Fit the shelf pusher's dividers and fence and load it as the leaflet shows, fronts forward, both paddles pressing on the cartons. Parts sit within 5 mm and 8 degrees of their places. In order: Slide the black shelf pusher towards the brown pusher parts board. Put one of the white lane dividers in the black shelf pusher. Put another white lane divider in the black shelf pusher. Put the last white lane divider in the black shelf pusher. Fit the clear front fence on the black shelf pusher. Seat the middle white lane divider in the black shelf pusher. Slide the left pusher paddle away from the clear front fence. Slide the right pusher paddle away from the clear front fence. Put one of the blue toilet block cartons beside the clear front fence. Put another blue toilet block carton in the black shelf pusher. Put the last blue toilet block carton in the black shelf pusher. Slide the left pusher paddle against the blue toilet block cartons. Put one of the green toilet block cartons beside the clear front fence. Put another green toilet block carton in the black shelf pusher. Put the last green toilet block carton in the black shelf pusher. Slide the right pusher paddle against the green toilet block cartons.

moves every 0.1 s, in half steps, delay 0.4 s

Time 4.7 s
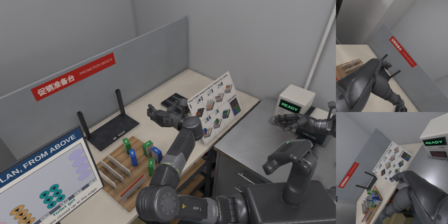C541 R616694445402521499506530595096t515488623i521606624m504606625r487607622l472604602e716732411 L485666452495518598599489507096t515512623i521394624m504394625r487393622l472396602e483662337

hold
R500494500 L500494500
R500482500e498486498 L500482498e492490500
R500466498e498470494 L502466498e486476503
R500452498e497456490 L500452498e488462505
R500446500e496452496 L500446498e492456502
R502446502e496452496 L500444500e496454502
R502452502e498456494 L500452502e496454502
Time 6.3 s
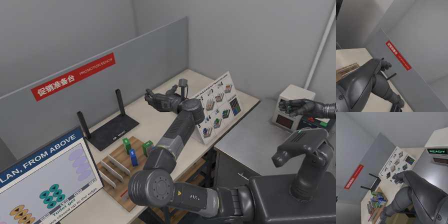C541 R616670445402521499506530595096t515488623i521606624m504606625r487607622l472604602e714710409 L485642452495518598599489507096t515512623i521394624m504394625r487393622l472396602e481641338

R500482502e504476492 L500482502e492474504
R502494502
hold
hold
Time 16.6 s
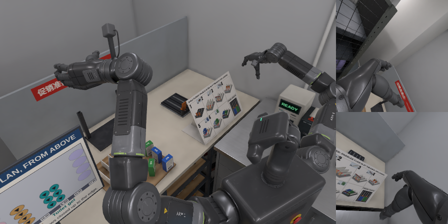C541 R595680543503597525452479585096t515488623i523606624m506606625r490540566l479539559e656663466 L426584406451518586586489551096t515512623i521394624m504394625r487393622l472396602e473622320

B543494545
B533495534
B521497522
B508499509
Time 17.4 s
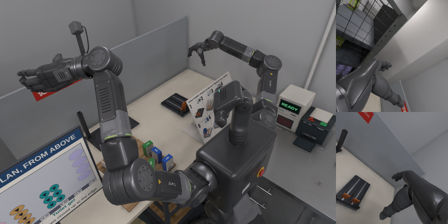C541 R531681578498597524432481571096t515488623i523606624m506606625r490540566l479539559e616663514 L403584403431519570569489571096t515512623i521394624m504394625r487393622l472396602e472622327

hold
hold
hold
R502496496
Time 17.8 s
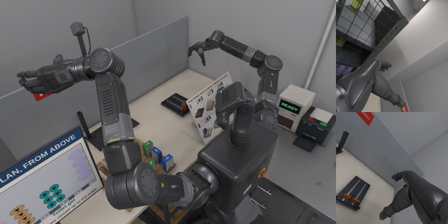C541 R533680576497597525432480570096t515488623i523606624m506606625r490540566l479539559e616663514 L405584400431518570570489571096t515512623i521394624m504394625r487393622l472396602e472622327

hold
hold
B501500501
B506500505
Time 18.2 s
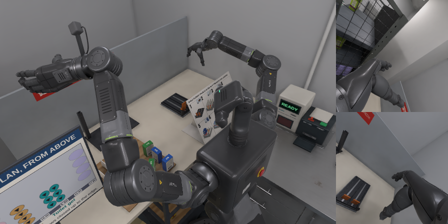C541 R531681577497597525432480571096t515488623i523606624m506606625r490540566l479539559e616663514 L404584402431518570570489571096t515512623i521394624m504394625r487393622l472396602e472622327

B514499510
B516499511
hold
hold
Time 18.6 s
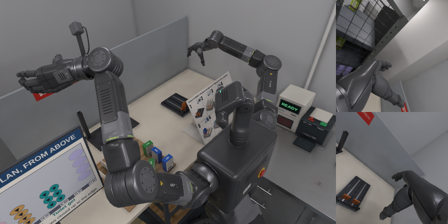C541 R531680577497597525432480570096t515488623i523606624m506606625r490540566l479539559e615663515 L404584401431518570569489571096t515512623i521394624m504394625r487393622l472396602e472622327

hold
hold
hold
hold
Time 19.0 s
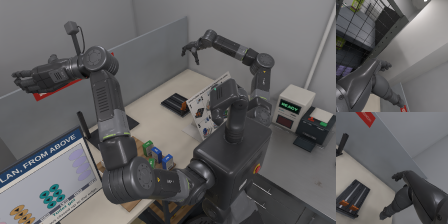C541 R522682582497597524430481569096t515488623i523606624m506606625r490540566l479539559e609663519 L399585404429519568568489573096t515512623i521394624m504394625r487393622l472396602e471622329

hold
hold
hold
hold
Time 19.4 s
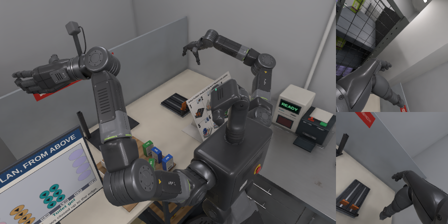C541 R525680579496597525430480569096t515488623i523606624m506606625r490540566l479539559e610663519 L402584400429518569568489573096t515512623i521394624m504394625r487393622l472396602e471622329

hold
R500516500496500498500t500505501i500491501m500494500 L516498495500504500500
R498540502492500496500t500511501i500486501m500489500 L532500494500510500500
R496568506488500495500t500511501i501486500m500488500 L554500493500516500500
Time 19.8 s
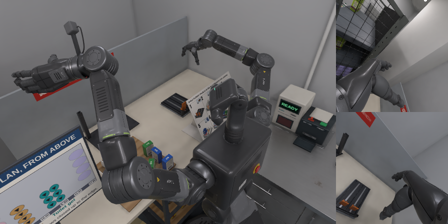C541 R524681580497597525430480569096t515488623i523606624m506606625r490540566l479539559e610663519 L400584402429518568568489573096t515512623i521394624m504394625r487393622l472396602e471622329

R496586508486500493500t500513500i501489500m500488500 L570498492500520500500
R496602508482500491500t500512500i500488500m500488500 L590496489500524500500
R494606508480500491500t500512500i500487500m500488500e477518511 L600498489500528500500
R495608510480500491500t500513500i500488500m500488500 L606498489500530500500
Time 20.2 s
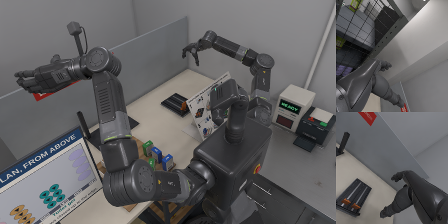C541 R524686580498598521430484569085t515496624i523594625m506598625r490540566l479539559e609665520 L405584401432518571571489570096t515512623i521394624m504394625r487393622l472396602e472623325

R495610510482500491500t500511500i500488500m500488500 L606500489500530498500
R494610508482500491500t500510500i500489500m501488500 L604500489500530498500e507522472
R494608508482500491500t500509500i500495500m501489500 L602498491498532500500e503520476
R494602508482500491500t500508500i500497500m500495500 L602498491498532500500e507516478
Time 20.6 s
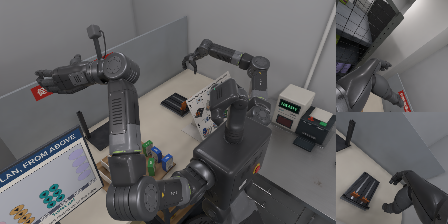C541 R523707582504600508429498571056t515510624i524579625m506583625r490540566l479539559e605669522 L424584400446518582582490556096t515512623i521394624m504394625r487393622l472396602e475628317

R494590508484500493500t500503500m500496500 L604498491500530500500e511512481
R496570506488500495500m500499500 L606500491500530500500
R498548504492500496500t500505499i500496499m500496499r500500499 L604500491500530500500
R498524502t500502500i500499500m500499500r499500500 L604498491500532500500
